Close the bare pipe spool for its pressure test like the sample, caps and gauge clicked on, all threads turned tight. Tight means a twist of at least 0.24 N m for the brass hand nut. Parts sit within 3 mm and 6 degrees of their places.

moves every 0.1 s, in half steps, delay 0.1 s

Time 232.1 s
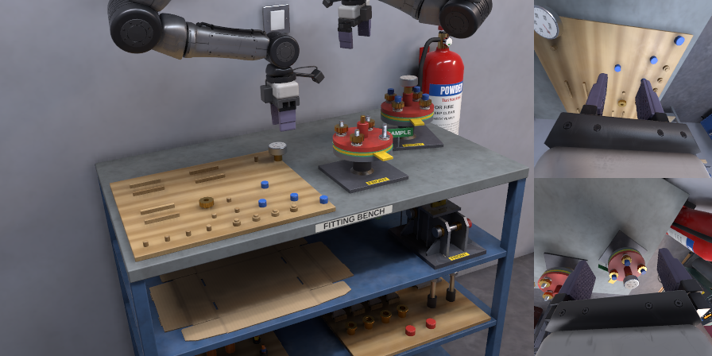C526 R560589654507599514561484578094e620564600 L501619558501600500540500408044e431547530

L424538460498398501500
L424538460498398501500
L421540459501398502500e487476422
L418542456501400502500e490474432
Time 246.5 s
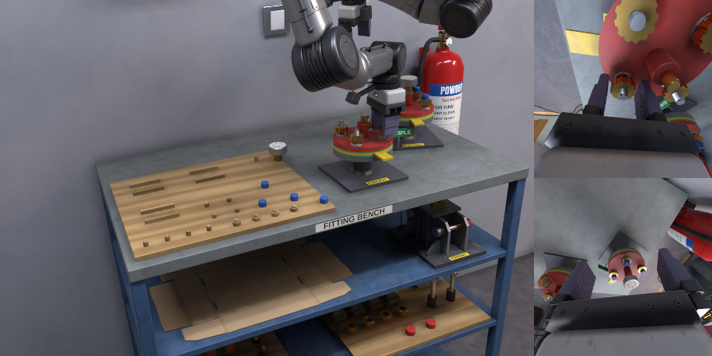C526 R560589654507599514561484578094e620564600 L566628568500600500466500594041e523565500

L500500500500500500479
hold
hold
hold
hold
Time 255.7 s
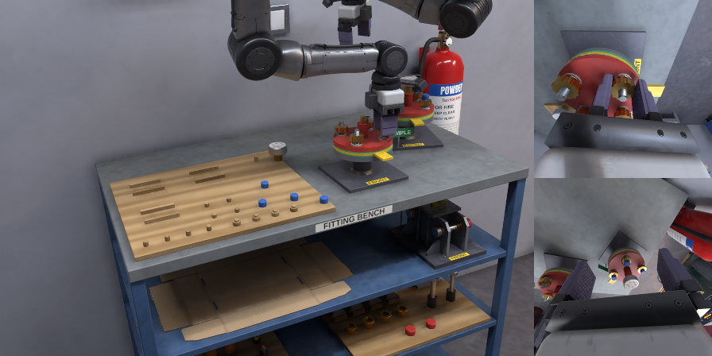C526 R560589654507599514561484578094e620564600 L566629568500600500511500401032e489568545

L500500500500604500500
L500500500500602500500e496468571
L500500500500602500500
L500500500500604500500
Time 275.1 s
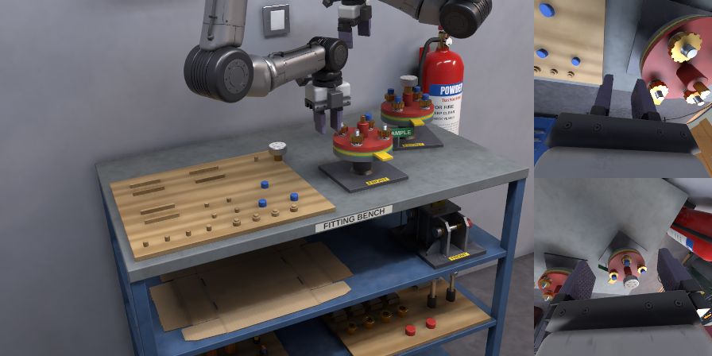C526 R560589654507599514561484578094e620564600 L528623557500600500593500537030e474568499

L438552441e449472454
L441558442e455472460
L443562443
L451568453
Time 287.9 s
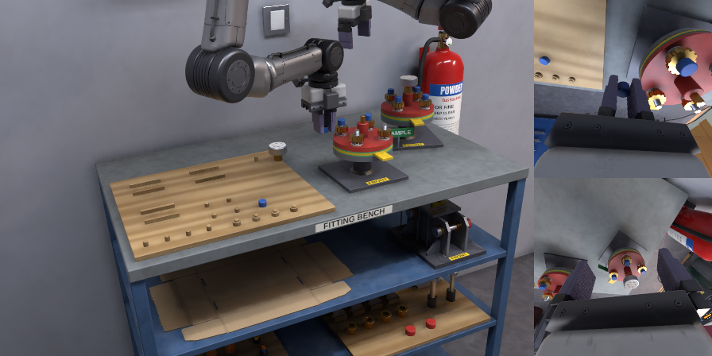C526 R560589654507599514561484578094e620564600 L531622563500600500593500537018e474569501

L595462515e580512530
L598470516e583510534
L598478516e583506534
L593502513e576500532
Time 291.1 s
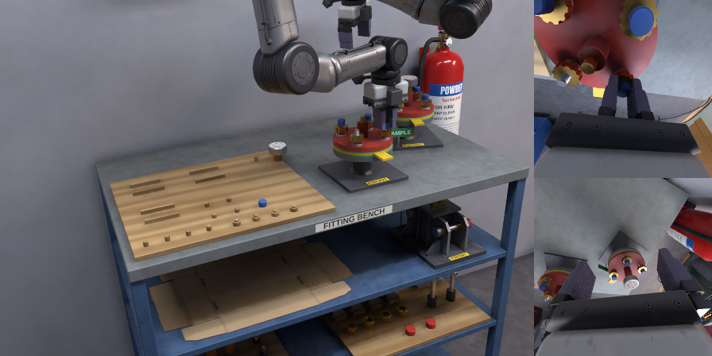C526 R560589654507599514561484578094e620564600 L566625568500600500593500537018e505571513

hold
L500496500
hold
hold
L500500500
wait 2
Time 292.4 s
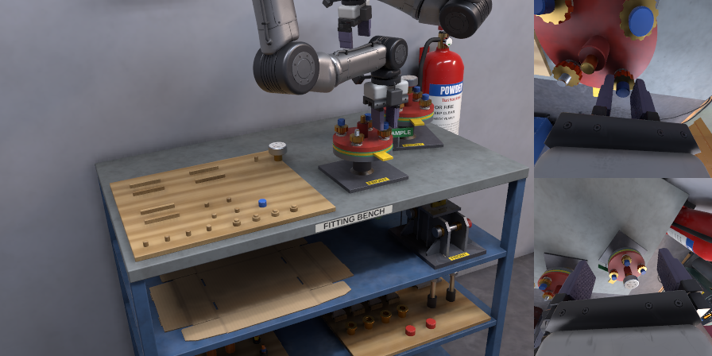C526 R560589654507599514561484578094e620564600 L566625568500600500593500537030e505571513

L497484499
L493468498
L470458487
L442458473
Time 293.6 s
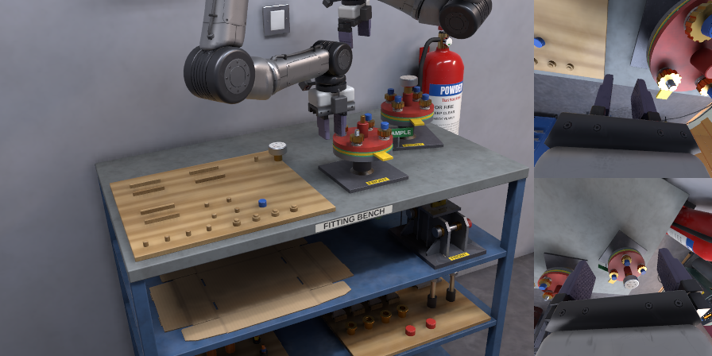C526 R560589654507599514561484578094e620564600 L529624551500600500593500537030e473566492

L410544456e432466468
L410544458e436464471
L413546459e443464475
L415550461e451466478
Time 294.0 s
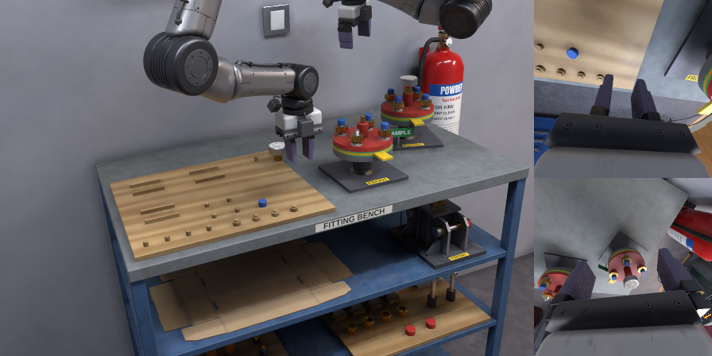C526 R560589654507599514561484578094e620564600 L509633541500600500593500537030e457559485

L420554461e459472484
L427556465e470478491
L452550476e487490498
L477538489e499500504
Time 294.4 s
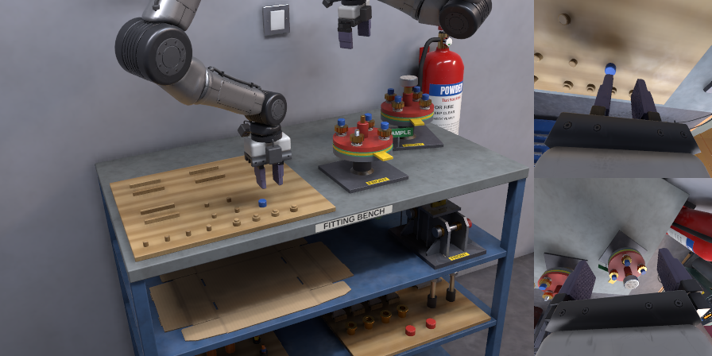C526 R560589654507599514561484578094e620564600 L492645533500600500593500537030e448553481

L494522496
hold
L498500501
hold
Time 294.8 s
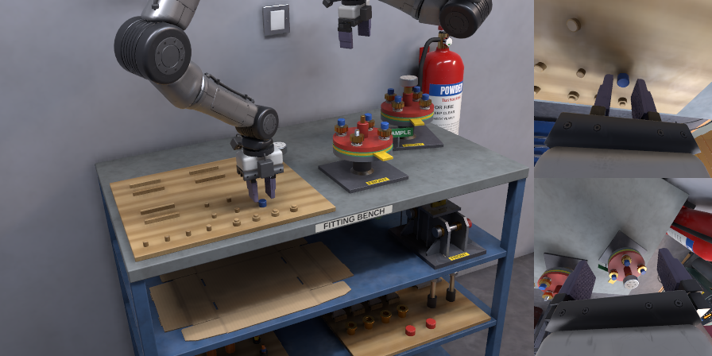C526 R560589654507599514561484578094e620564600 L488650531500600500593500537030e448553482

L500502500
L500512500
L500522500
L501524502
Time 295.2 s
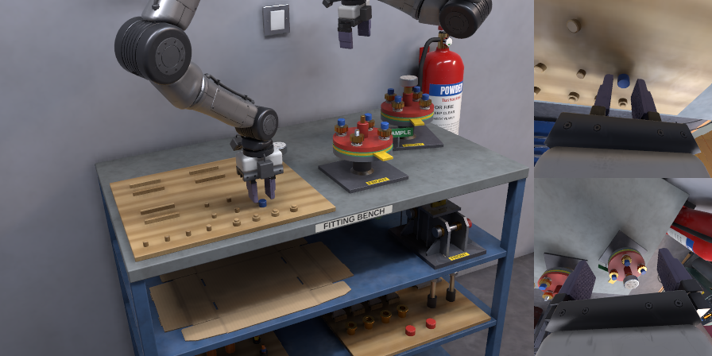C526 R560589654507599514561484578094e620564600 L488651531500600500593500537030e449553482

L501520502
L500512500
hold
hold
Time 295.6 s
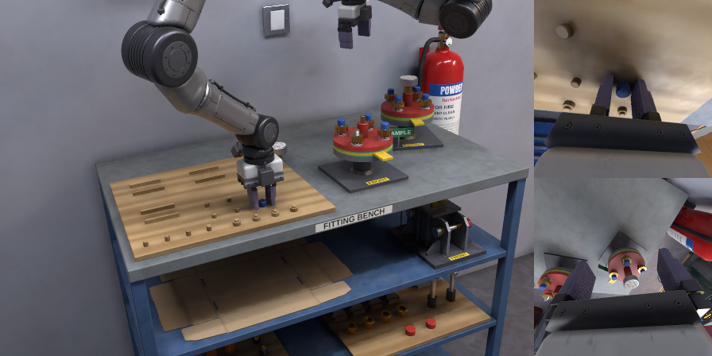C526 R560589654507599514561484578094e620564600 L488656532500600500593500537030e451555484

L500500500500500500470
hold
hold
hold
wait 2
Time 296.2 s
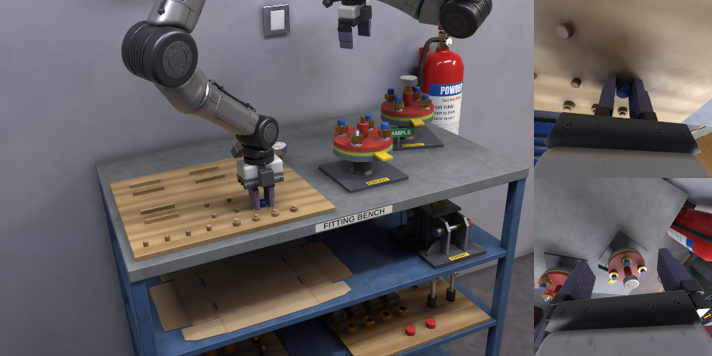C526 R560589654507599514561484578094e620564600 L488656531500600500593500537019e451555484

hold
hold
L505484503
L515466508
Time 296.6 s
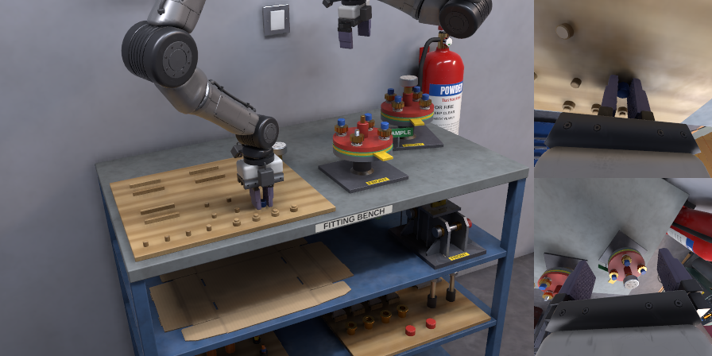C526 R560589654507599514561484578094e620564600 L488655532500600500593500537018e451555484

L537450517
L561440530
L578436539
L583440542e537526517
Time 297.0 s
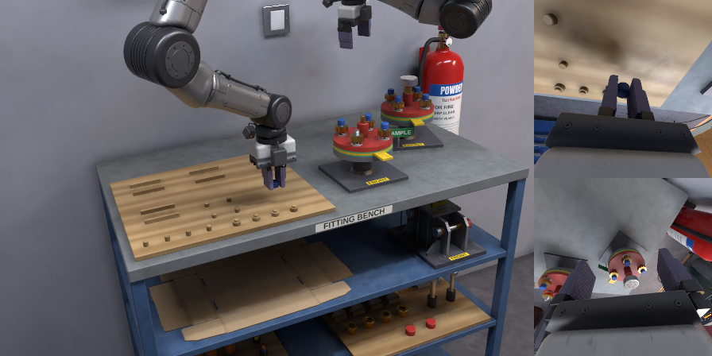C526 R560589654507599514561484578094e620564600 L498644536500600500593500537018e452555483

L585442541e544532523
L584444544e551532527
L587446545e561534530
L589448544e566532535
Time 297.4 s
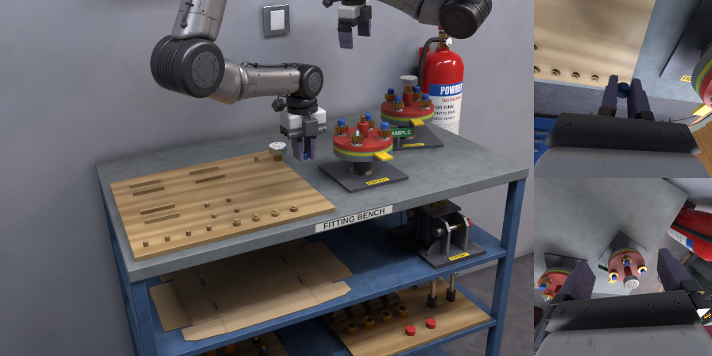C526 R560589654507599514561484578094e620564600 L517631546500600500593500537018e462561487

L589452544e572532539
L589454544e575528542
L591464546e579526547
L586478543e577520548
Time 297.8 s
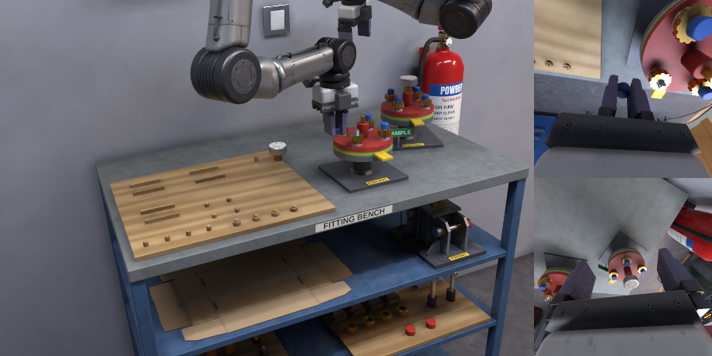C526 R560589654508599514561484578094e620564600 L536621555500600500593500537018e477568496

L561500530e554512535
L532516515
L509518503
L503510501
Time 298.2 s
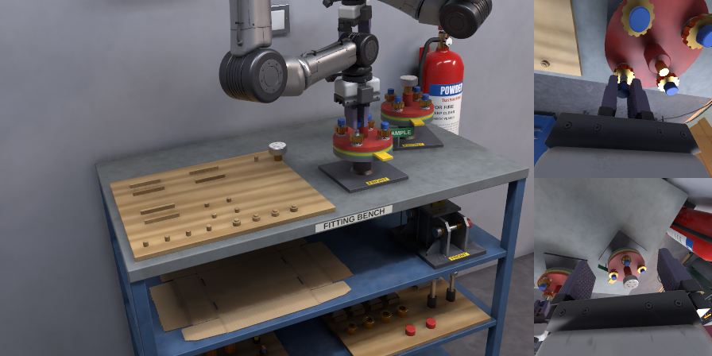C526 R560589654507599514561484578094e620564600 L548621561500600499593500537018e490571503

hold
L498502501
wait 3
L500502500
L500504500
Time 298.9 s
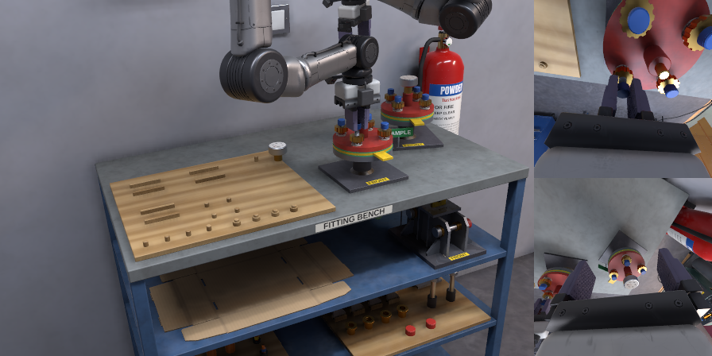C526 R560589654507599514561484578094e620564600 L548622561500600500593500537018e490571503

L500504500
L500506500
L500510500
L500510500
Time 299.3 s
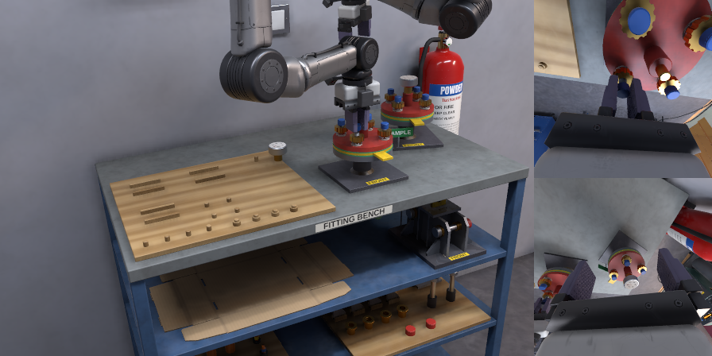C526 R560589654507599514561484578094e620564600 L548623561500600500593500537018e490571504

L500510500
L500512500
L500512500
L499514498
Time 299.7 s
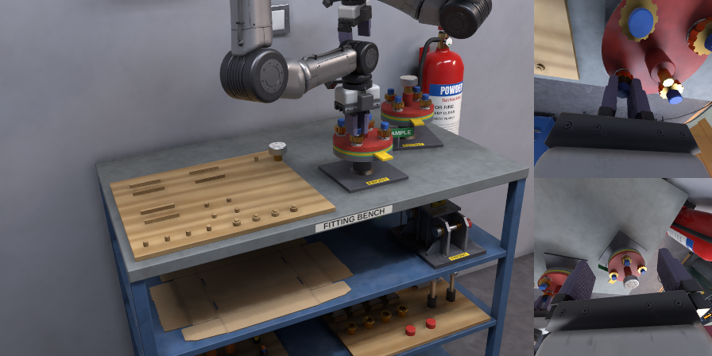C526 R560589654507599514561484578094e620564600 L548625561500600500593500537018e490571504

L499518498
L500520500
hold
L500518500
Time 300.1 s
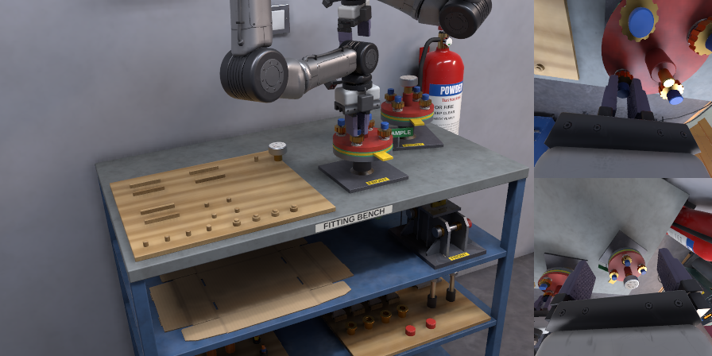C526 R560589654507599514561484578094e620564600 L548625561500600500593500537018e490571504

L500514500
L500508500
L500504500
L500498500
L500496500
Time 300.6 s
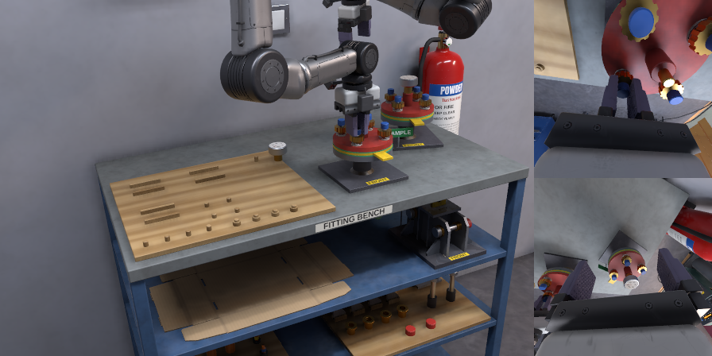C526 R560589654507599514561484578094e620564600 L548625561500600500593500537018e490571503

hold
hold
L500500500
hold
hold
hold
L500500500500500500512
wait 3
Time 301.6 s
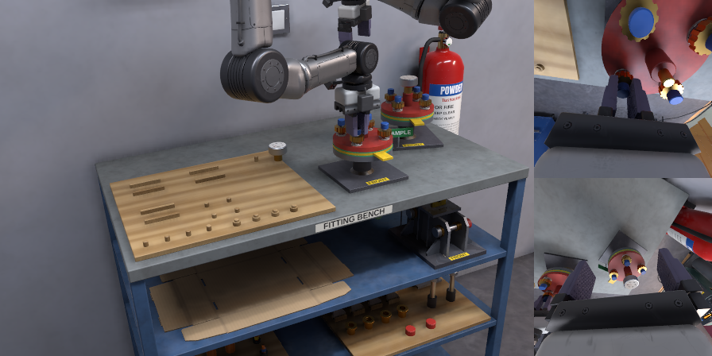C526 R560589654507599514561484578094e620564600 L548625561500600500593500537018e490571503

hold
hold
L500498500
L498484501
L495466504500500500538
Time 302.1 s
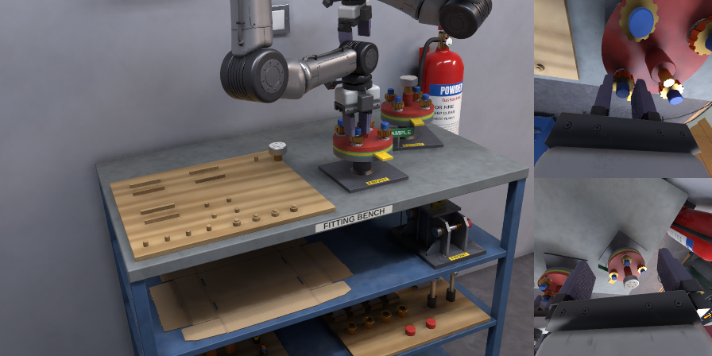C526 R560589654507599514561484578094e620564600 L548625561500600500593500537030e490571503

L477452518
L451446537
L430468555
L420498563
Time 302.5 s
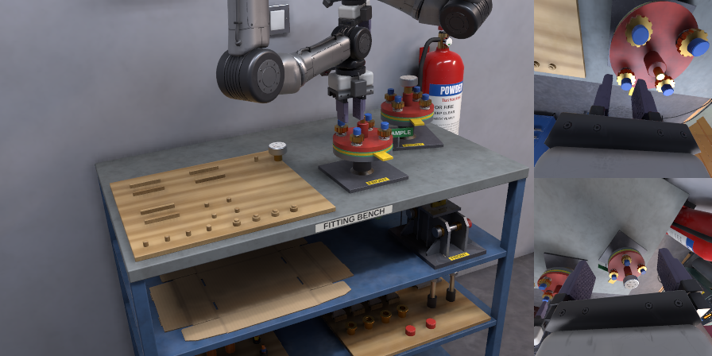C526 R560589654507599514561484578094e620564600 L542616565500600500593500537036e487571505

L416520566e447498539
L416530566e448496540
L416536564
L420540563
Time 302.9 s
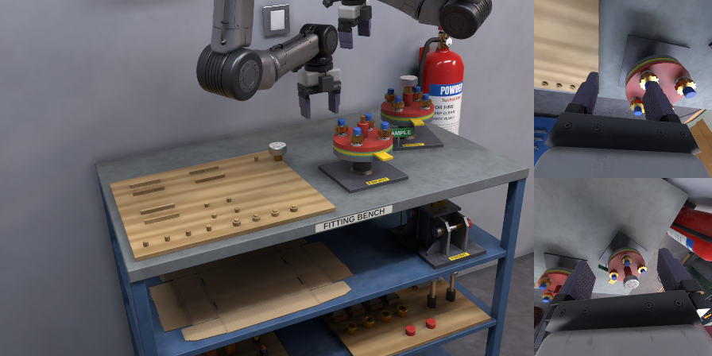C526 R560589654507599514561484578094e620564600 L527617577500600500593500537067e477571513

L422548562
L425554559
L434564549
L446570541
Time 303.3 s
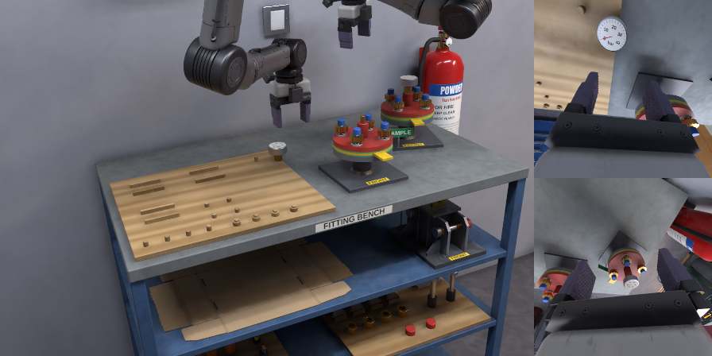C526 R560589654507599514561484578094e620564600 L507629592500600499593500537068e470569521

L466562526
L485546511
L497524503
hold
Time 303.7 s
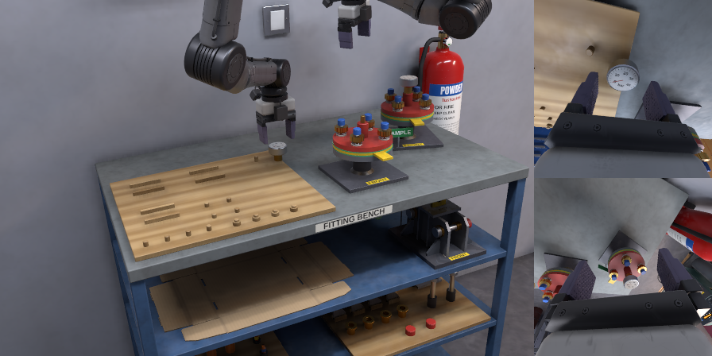C526 R560589654507599514561484578094e620564600 L499642599500600499593500537068e470569527

L500500500
hold
hold
hold
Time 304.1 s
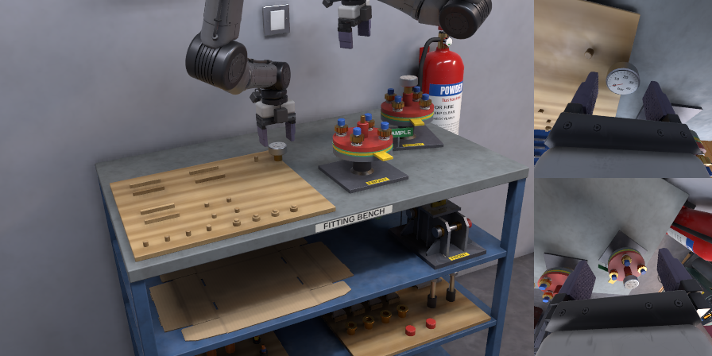C526 R560589654507599514561484578094e620564600 L499643599500600500593500537068e471569527

L499516498
L499530498
L502530499
L503522501
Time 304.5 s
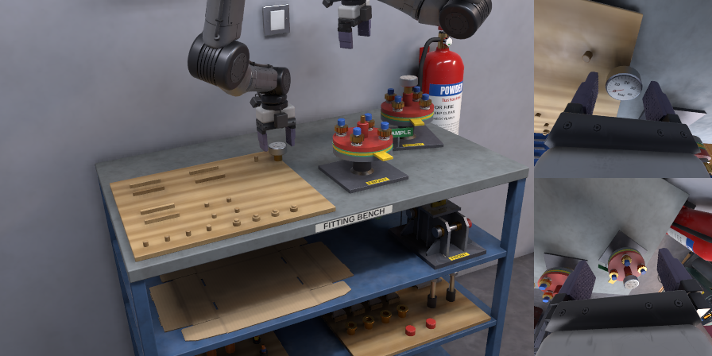C526 R560589654507599514561484578094e620564600 L499646598500600499593500537068e472569528

L500512500
hold
hold
L500500500500500500467
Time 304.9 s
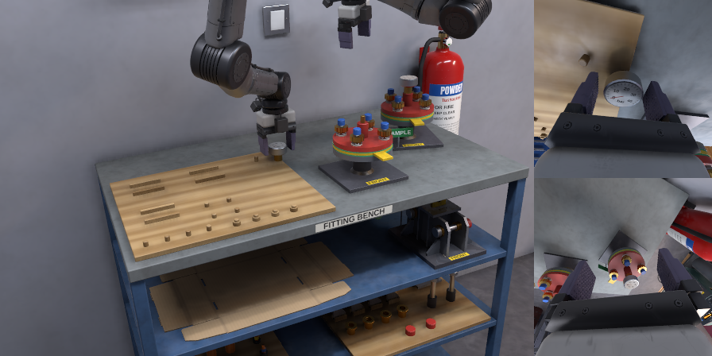C526 R560589654507599514561484578094e620564600 L499649599500600500593500537068e473569529

hold
hold
hold
hold
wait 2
